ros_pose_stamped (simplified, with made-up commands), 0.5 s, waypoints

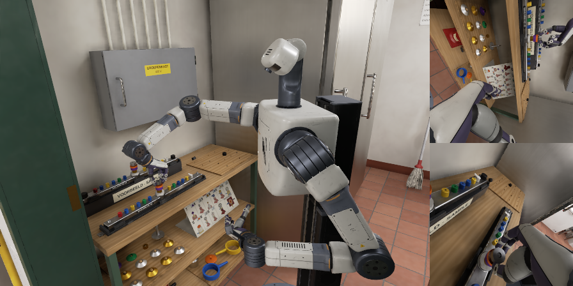R 551 -262 101, 0 0 -100, -67 -74 0, 23, tips 14 27 124, 24 65 126, 6 64 125, -9 41 59, -21 40 53. L 215 -45 53, -29 -92 26, -64 38 66, 96, tips 15 12 123, 21 -106 124, 4 -106 125, -13 -107 122, -28 -104 102. Base. Camera 330 808 662, -4 -94 -34, -100 6 -4
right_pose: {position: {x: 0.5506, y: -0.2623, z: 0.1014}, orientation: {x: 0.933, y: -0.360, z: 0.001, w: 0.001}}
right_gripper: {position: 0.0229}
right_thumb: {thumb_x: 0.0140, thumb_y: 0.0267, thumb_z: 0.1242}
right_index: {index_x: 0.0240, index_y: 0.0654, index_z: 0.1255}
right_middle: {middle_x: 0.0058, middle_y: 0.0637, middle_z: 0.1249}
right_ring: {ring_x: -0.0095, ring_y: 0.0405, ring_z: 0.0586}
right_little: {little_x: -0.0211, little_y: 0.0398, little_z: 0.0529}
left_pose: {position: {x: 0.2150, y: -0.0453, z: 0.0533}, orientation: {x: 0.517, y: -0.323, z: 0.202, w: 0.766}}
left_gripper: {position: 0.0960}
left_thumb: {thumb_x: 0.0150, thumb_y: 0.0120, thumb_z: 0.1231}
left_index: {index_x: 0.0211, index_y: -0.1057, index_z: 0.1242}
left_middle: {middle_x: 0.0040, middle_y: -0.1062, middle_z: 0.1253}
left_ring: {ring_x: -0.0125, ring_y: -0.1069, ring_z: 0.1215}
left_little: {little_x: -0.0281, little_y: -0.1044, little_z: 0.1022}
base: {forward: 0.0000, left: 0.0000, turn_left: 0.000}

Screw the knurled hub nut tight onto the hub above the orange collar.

right_pose: {position: {x: 0.5509, y: -0.2635, z: 0.1012}, orientation: {x: 0.602, y: -0.798, z: 0.000, w: 0.001}}
right_gripper: {position: 0.0080}
right_thumb: {thumb_x: 0.0181, thumb_y: 0.0439, thumb_z: 0.1195}
right_index: {index_x: 0.0228, index_y: 0.0569, index_z: 0.1234}
right_middle: {middle_x: 0.0055, middle_y: 0.0572, middle_z: 0.1226}
right_ring: {ring_x: -0.0100, ring_y: 0.0418, ring_z: 0.0564}
right_little: {little_x: -0.0210, little_y: 0.0406, little_z: 0.0517}
left_pose: {position: {x: 0.2154, y: -0.0457, z: 0.0532}, orientation: {x: 0.518, y: -0.323, z: 0.201, w: 0.766}}
base: {forward: -0.0001, left: 0.0000, turn_left: 0.000}
